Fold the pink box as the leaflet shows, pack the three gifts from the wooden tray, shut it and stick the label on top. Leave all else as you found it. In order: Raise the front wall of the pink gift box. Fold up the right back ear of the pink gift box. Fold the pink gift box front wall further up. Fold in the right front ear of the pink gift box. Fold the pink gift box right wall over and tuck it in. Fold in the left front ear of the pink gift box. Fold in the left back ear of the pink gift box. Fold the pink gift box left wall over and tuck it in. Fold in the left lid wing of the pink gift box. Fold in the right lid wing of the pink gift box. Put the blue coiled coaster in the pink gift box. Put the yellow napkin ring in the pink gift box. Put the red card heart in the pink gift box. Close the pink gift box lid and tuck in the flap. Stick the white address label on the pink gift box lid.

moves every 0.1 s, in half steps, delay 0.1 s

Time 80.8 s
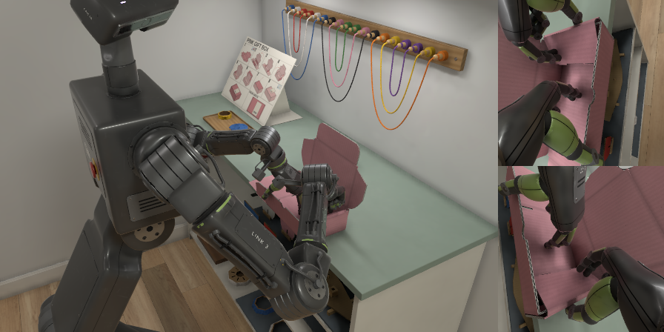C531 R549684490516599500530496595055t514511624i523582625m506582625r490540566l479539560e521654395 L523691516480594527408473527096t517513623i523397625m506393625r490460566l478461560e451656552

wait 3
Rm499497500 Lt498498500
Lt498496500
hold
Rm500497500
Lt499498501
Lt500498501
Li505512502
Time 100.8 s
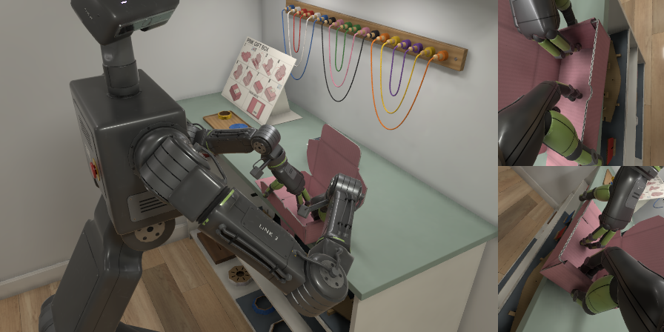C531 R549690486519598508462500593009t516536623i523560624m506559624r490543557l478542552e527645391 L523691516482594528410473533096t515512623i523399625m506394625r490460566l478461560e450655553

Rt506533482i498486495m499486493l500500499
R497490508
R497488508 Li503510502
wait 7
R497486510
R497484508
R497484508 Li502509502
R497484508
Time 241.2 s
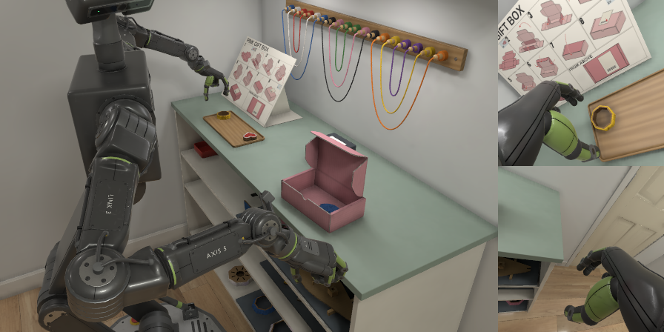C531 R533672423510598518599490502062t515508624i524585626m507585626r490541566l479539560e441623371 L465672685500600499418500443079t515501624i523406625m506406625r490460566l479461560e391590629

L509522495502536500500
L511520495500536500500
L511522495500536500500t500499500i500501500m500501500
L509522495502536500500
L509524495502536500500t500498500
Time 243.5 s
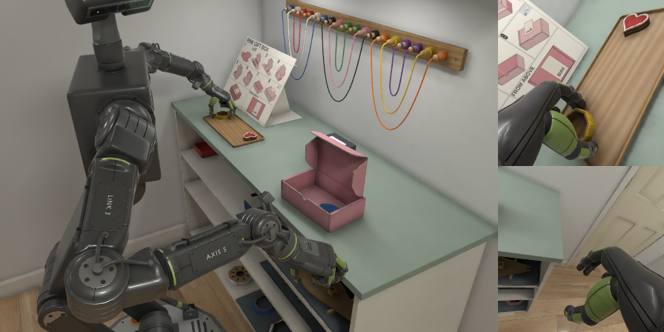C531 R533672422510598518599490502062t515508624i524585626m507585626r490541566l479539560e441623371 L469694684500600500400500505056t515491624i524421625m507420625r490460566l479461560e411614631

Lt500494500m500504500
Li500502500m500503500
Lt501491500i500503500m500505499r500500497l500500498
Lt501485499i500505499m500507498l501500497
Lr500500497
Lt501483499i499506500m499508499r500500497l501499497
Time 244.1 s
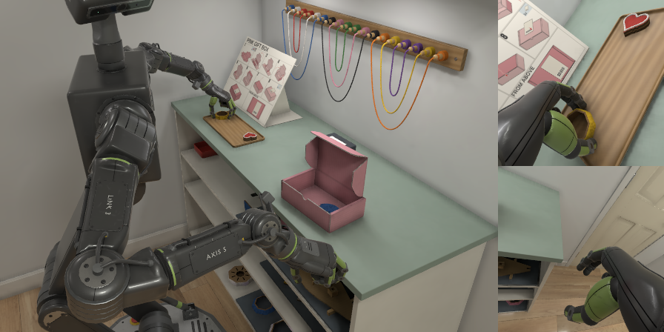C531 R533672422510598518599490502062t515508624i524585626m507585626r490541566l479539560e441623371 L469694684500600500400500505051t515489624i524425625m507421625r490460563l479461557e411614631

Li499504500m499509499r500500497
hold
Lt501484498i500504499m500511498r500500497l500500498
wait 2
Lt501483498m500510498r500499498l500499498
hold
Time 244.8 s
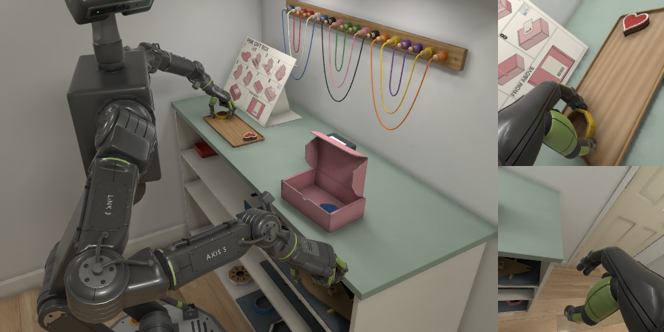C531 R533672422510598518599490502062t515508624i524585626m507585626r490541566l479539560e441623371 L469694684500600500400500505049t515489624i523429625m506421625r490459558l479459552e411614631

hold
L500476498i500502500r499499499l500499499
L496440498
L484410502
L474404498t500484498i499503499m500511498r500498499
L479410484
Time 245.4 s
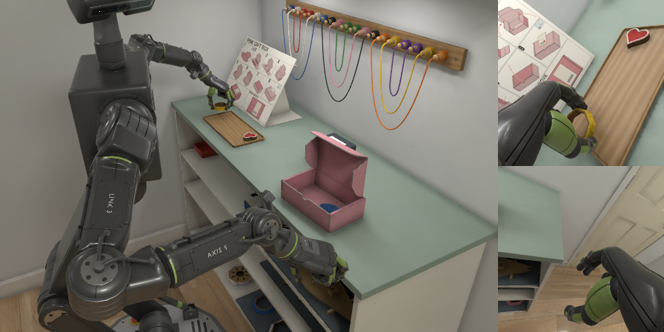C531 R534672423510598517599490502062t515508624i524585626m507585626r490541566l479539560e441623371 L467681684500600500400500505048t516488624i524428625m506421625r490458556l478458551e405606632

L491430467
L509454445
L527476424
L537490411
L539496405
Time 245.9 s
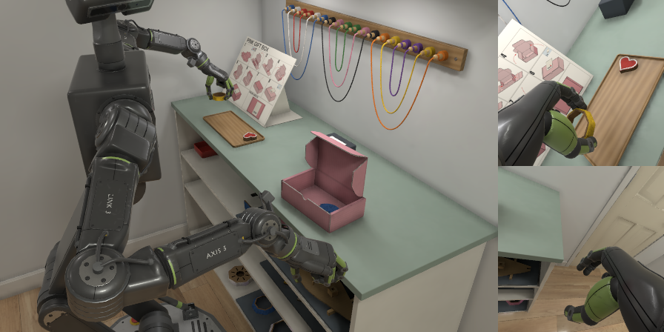C531 R533672423510598518599490502062t515508624i524585626m507585626r490541566l479539560e441623371 L469668670500600500400500505048t515488624i523428625m506421626r490457556l478458551e393594630

L541498403
L541498403t499485499
L541498401
L541498401
L541498401
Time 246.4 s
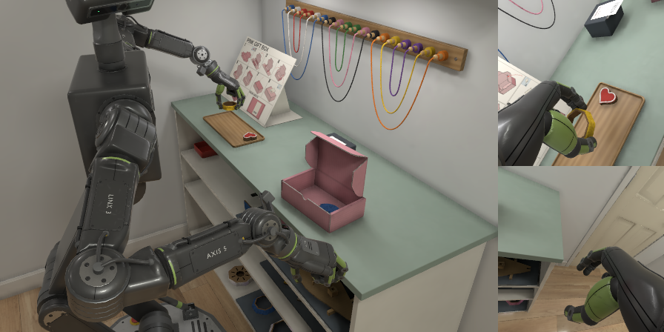C531 R533672423510598518599490502062t515508624i524585626m507585626r490541566l479539560e441623371 L481668644500600500400500505048t515488625i523428625m506421626r490457556l478458551e391589629

L541500403
L541500403
L541498405
L541498405
L541498403
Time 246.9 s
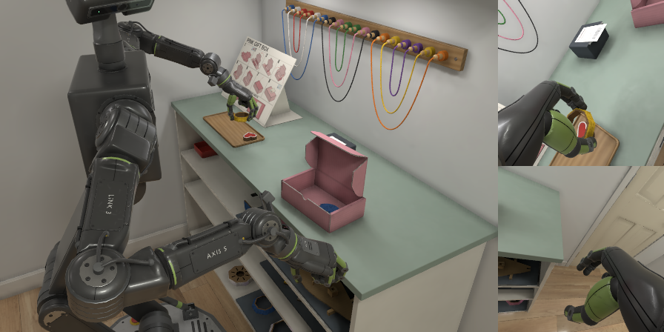C531 R534672423510598518599490502062t515508624i524585626m507585626r490541566l479539560e441623371 L493668618500600500400500506048t515488625i523428625m506421626r490457556l478458551e397595631

L541498405
L541498403
L541500403
L541498403
L539498407e582564478
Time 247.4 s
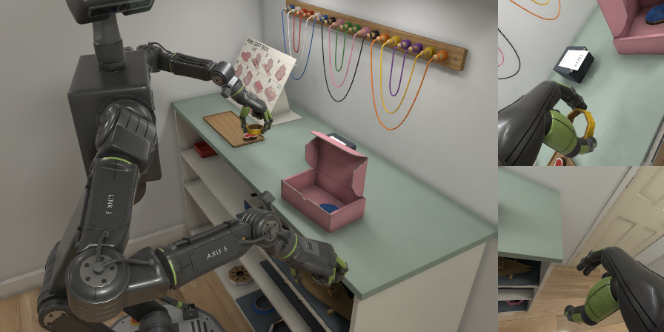C531 R534672423510598518599490502062t515508624i524585626m507585626r490541566l479539560e441623371 L505668591500600500400500505048t515488625i523428625m506421626r490457556l478458551e412614631

L539498407e587558470
L537498409e588554462
L532500413
L528500418500508498500
L521500426500516498500
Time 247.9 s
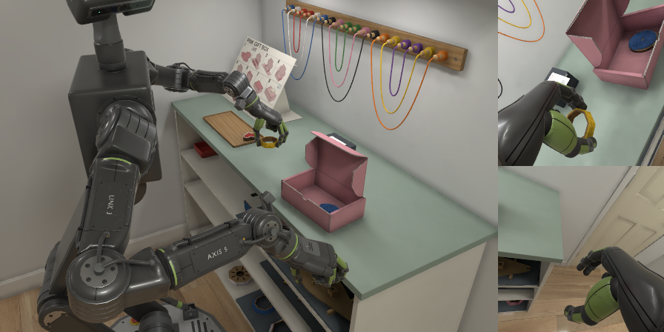C531 R534673422509598518599490502062t515508624i524585626m507585626r490541566l479539560e441623371 L516668566500600500400500506048t515488625i523428625m506421626r490457556l478458551e436630623

L515498427500526500500
L509498429500534500500
L506500434500536500500
L504500440500534500500
L507500444498528498500
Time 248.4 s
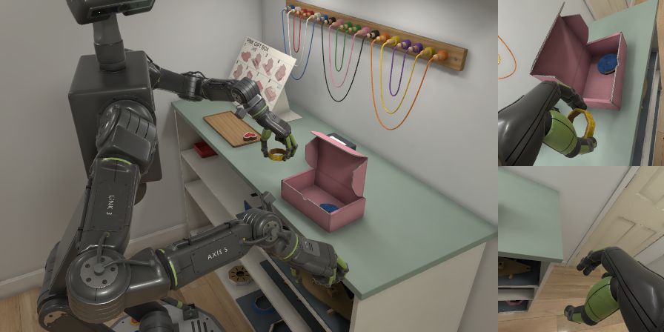C531 R534673422509598518599490502062t515508624i524585626m507585626r490541566l479539560e441623371 L520668547500600501406499533048t515488625i523428625m506421626r490457556l478458551e449636614

L511500451498518498500t499484498i500503500
L518502456500494500500
L526502458500474500500
L528502460498464500500e543514448
L529502465498462500500
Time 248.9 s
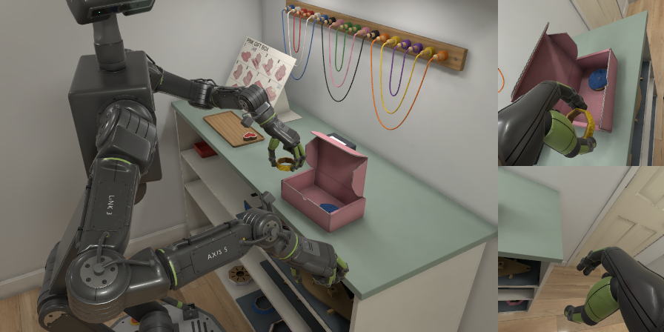C531 R534673422509598518599490502062t515508624i524585626m507585626r490541566l479539560e441623371 L526669534500600500405500531048t514487625i524428625m506420626r490457556l478458551e459639604

L531502467500464498500
L531504467500464498500
L531504465500464500500
L527502468500466500500
L516500481500478498500
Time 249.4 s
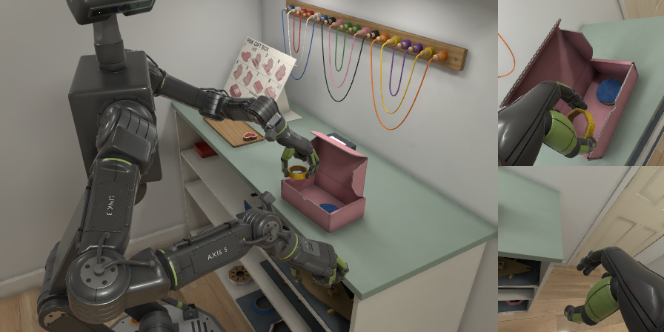C531 R534673422509598518599490502062t515508624i524585626m507585626r490541566l479539560e441623371 L535671524500600500400500497048t514487625i524428625m506420626r490457556l478458551e470642588

hold
hold
L496498502
L500500502500498500500
L515510511500488500500t501485498m500512497
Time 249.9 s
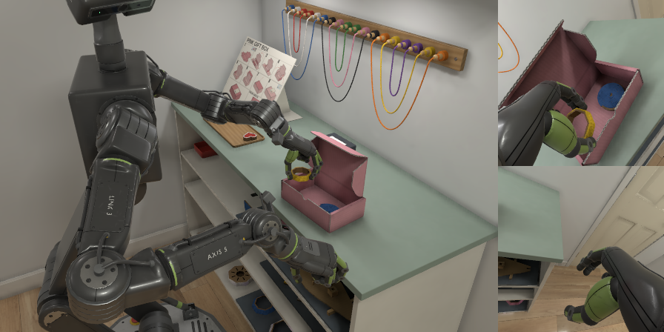C531 R534673423510598518599490502062t515508624i524585626m507585626r490541566l479539560e441623371 L537671523501600500401501490048t514487625i524428625m506420626r490457556l478458551e472643583

L532520521500476500500
L536528523500472500500
L532534521500474500500
L519544514498484500500
L507554509e490514495
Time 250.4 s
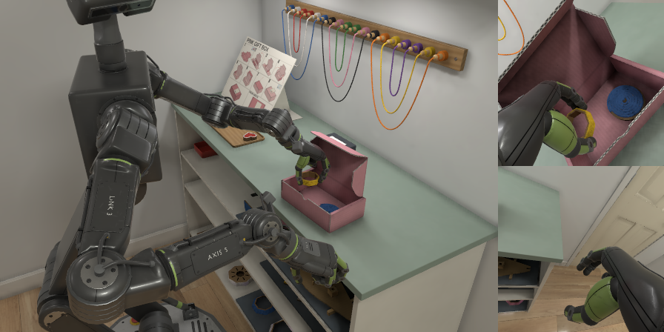C531 R534673422509598518599490502062t515508624i524585626m507585626r490541566l479539560e441623371 L545679527500600500405500470048t514488624i524428625m507421626r490457556l478458551e473644579

L500562504e488516497
L500558504e488516495
L498546502
L498530500t501488499i500502500m500509498
L498514500t500496500i500501500m500503500
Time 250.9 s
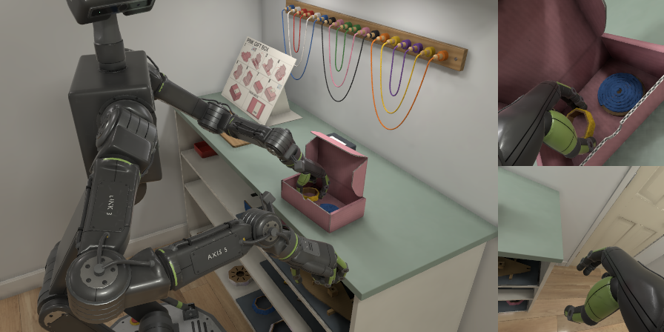C531 R534673422509598518599490502062t515508624i524585626m507585626r490541566l479539560e441623371 L545694528500600500405500469048t515488624i524428625m507421626r490457556l478458551e470649578

Lt500501500i500499500m500499500
Lt500503500i500497500m500497500
Lt500502500
hold
Lt500503500i500493500m500496500r500501501l500501501
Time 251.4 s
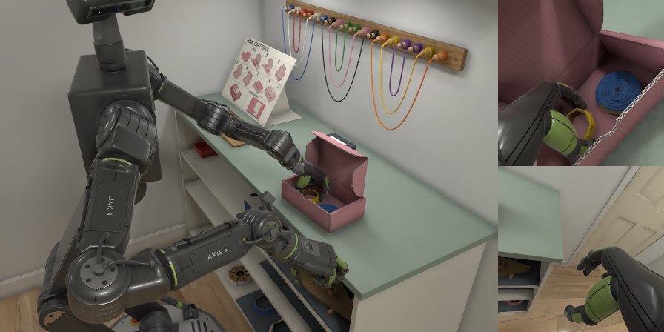C531 R534673422510598518599490502062t515508624i524585626m507585626r490541566l479539560e441623371 L545695528500600500405500469054t515490625i524425625m507418625r490457556l478458551e470649578

Li500492500m500495500r500501502l500500503
Lr500502506l500501504
Lt500501500i500497500r500501504l501502506
Lr500502508l501502506
Lt500494500i500502500m500503500r500501505
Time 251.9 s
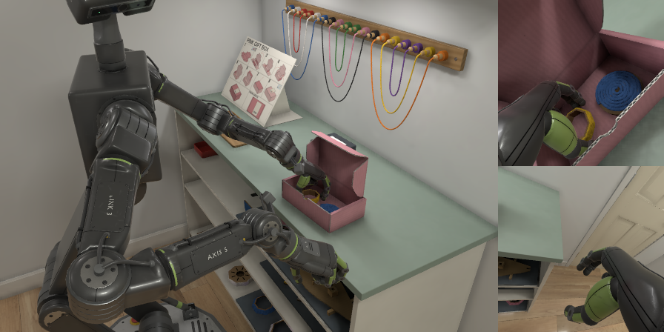C531 R534673422510598518599490502062t515508624i524585626m507585626r490541566l479539560e441623371 L545695528500600500405500469062t515493625i524417625m507414625r490459561l478460557e470649578

Lt501488499i499505500m500506499r500500501l501500499
Lt501484499i499507500m499508499r500500497
Lt500501500i500497500m500499500r500500501l500500501
Lt500505500r500500502l500500502
Lt499506500r500500502
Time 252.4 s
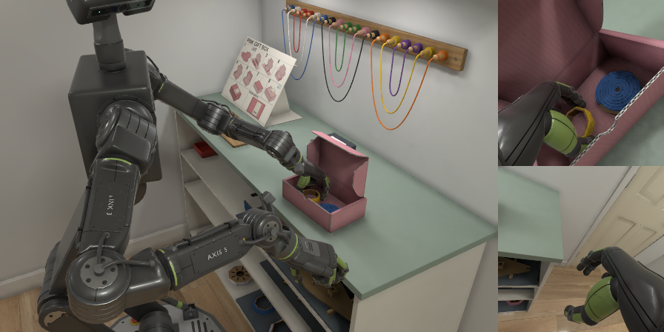C531 R534673422509598518599490502062t515508624i524585626m507585626r490541566l479539560e441623371 L545695528500600500405500469054t515487624i523420625m506416625r490460564l479461558e470649578

Lt500505500r500500501l500500501
L496498504
Lt500502500
Lt499500500
Lt500499500
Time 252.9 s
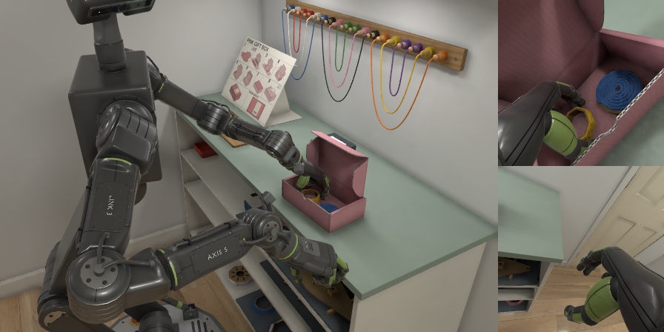C531 R534673422510598518599490502062t515508624i524585626m507585626r490541566l479539560e441623371 L545695528500600500405500469061t515492624i524416625m507416625r490460566l478461560e469649578

Lt500498500
L498478502
L498442502t500498500
L496418500
L492414497500502500500
L481426492500510500500e517474512
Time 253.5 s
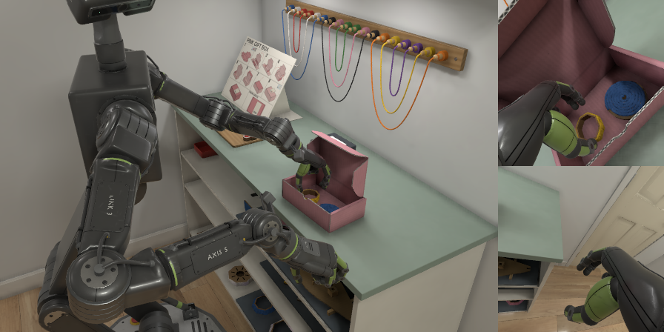C531 R534673422509598518599490502062t515508624i524585626m507585626r490541566l479539560e441623371 L545680528500600500405500470059t515490624i524416625m507416625r490460566l478461560e472645579

L463444482502524500500e506480521
L453460484502534500500
L455470492500538500500
L457482508500538500500
L460490524500536502500
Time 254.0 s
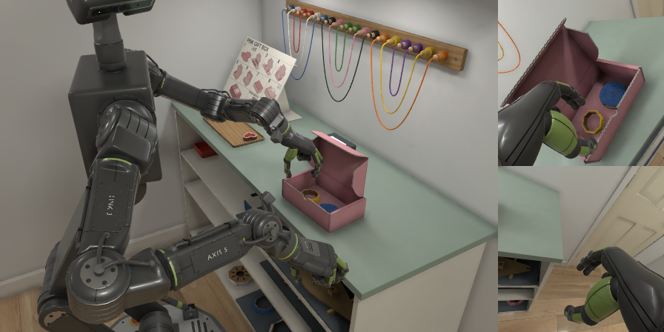C531 R534673422509598518599490502062t515508624i524585626m507585626r490541566l479539560e441623371 L535670525501600501400501495059t515490624i524416625m507416625r490460566l478461560e471642585

L461492534500536502500
L464494537500536500500
L466496539498536500500
L466496541498536502500
L470496543500532500500
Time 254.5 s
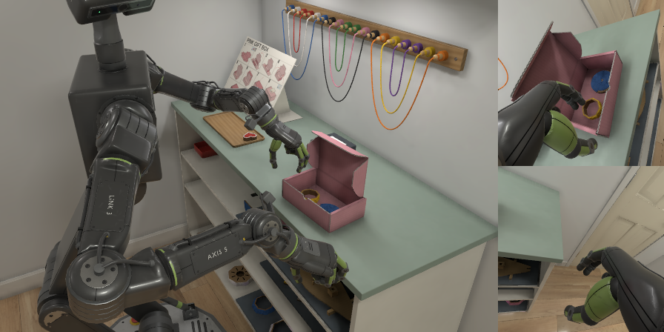C531 R534673422510598518599490502062t515508624i524585626m507585626r490541566l479539560e441623371 L526669534500600500404500530059t515490624i524416625m507416625r490460566l478461560e461640601

L473496548500524500500
L479496550500506500500
L485496553500482500500
L489498557500468500500e469490527
L492498566500464500500
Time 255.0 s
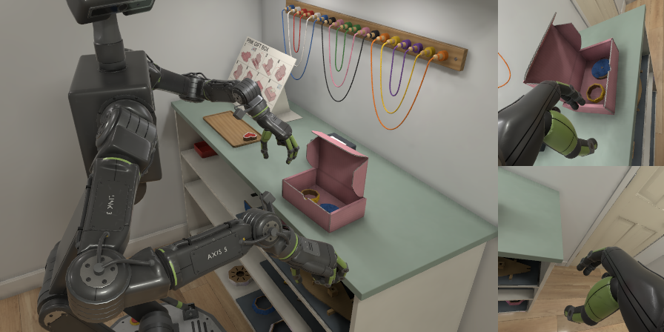C531 R534673422510598518599490502062t515508624i524585626m507585626r490541566l479539560e441623371 L520668547500600500406500534059t515490624i524416625m507416625r490460566l478461560e450636613

L491496573500462500500
L485496577498462500500
L481498579500466500500t500501500
L477498578500472500500
L470498584500474500500i500499500m500499500
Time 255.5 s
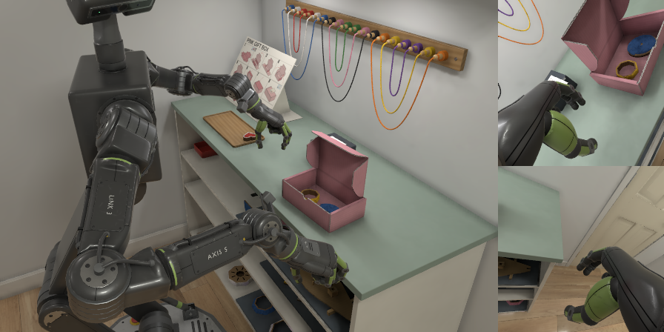C531 R534673422509598518599490502062t515508624i524585626m507585626r490541566l479539560e441623371 L516668567500600500400500501059t515490624i524416625m507416625r490460566l478461560e439633620

L465498591500476500500
L463498599500476500500t500501500i500499500
L463498599500476500500i500499500
L463498599500474500500t500501500i500499500m500499500
L463498599500474502500t500501500
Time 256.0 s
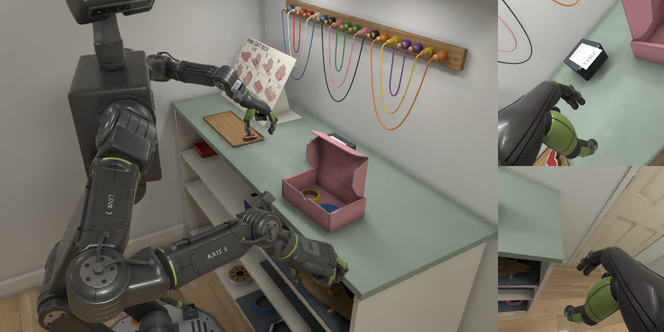C531 R534673423510598518599490502062t515508624i524585626m507585626r490541566l479539560e441623371 L506668593501600500403501478061t515491624i524415625m507415625r490460566l478461560e420622629

L461498599500474502500t500501500i500499500m500499500
L463500599500474500500t500501500
L463500599500476500500t500502500i500499500m500499500
L463498599500476500500i500499500
L463498597500476500500i500499500m500499500
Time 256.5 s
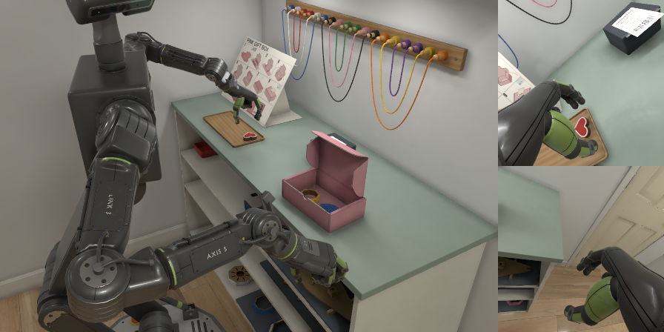C531 R534672423510598518599490502062t515508624i524585626m507585626r490541566l479539560e441623371 L496668620500600500411500455064t515493624i524414625m507414625r490460566l478461560e403605632

L463498597500474500500i500499500
L471498576500480500500
L487498535
L497500508502498500500
hold
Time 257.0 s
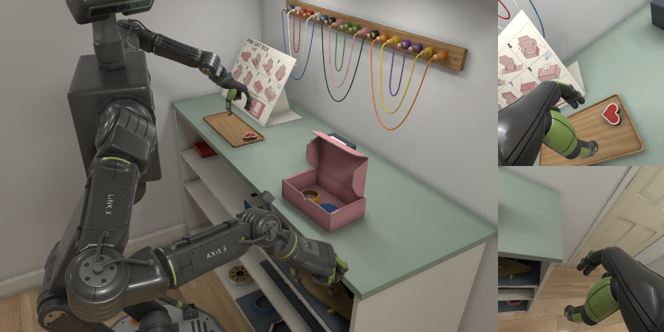C531 R533672423510598518599490502062t515508624i524585626m507585626r490541566l479539560e441623371 L489667638500600500419500441065t515493624i524413625m507413625r490460566l478461560e396593631

hold
L513526495500484500500
L525554490500468500500t500501500i500499500m500499500
L529566489500462500500
L529564489500464500500e551582497
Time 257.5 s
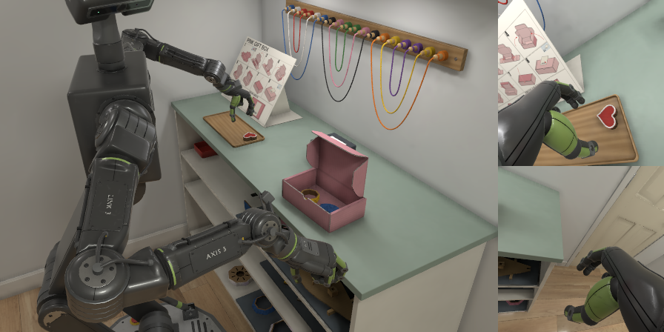C531 R533672423510598518599490502062t515508624i524585626m507585626r490541566l479539560e441623371 L492675636500600500429500429066t515494624i524413625m507413625r490460566l478461560e401602632

L523564492500472500500e545568492
L515562493500480500500e535554491
L504562496
L502556500
L498534500
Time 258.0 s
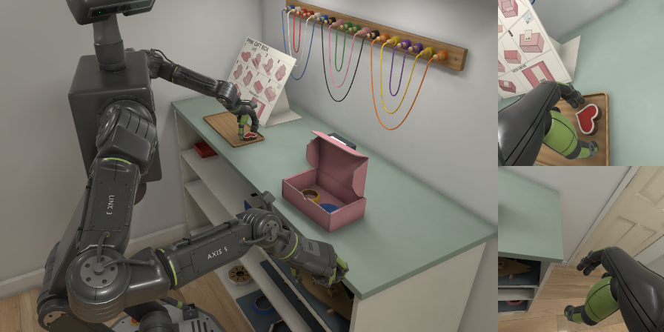C531 R534673423510598518599490502062t515508624i524585626m507585626r490541566l479539560e441623371 L497693635500600500444500417067t515494624i524412625m507412625r490460566l478461560e411619630

hold
Lt501499500
Lm500500501
Lt501493500i500506500m500506501
Lt501487500i500512500m500512501
Li500512500
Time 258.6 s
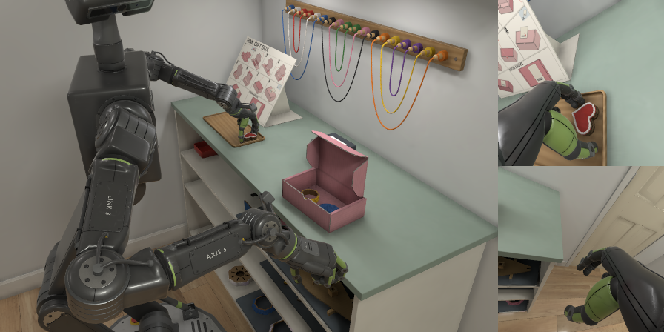C531 R533673422510598518599490502062t515508624i524585626m507585626r490541566l479539560e441623371 L497694635501600500444501417064t514494624i524416625m506413625r490460566l478461560e412621630

Lt501487500i500512500m500512500
Lt501489500i500505500m500511500
Lt501490500i500504500m500505500
Lt501501500i500501500
Lt501495499i499504499m500501499l501500499
Lt501489499i499506499m500504499r500500497l501500497
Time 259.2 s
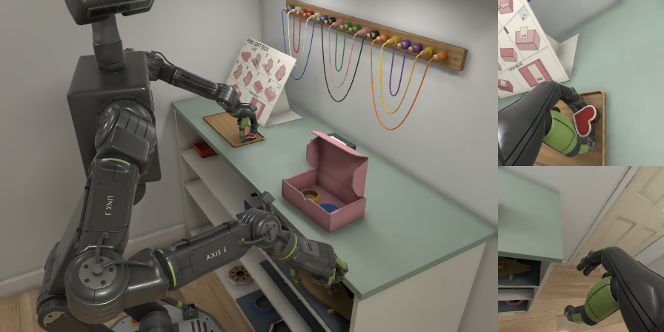C531 R533673422510598518599490502062t515508624i524585626m507585626r490541566l479539560e441623371 L497694635501600500444500417045t514486624i524427625m507426625r490460566l479461560e411621630

Lt502484498i499508499m499505499
Lt502485498i499507499r500500497
L496512502t502484498i499509499m500506499r500500497l500500498
Ll501500498
hold
Lt501484498r500500497l500499498
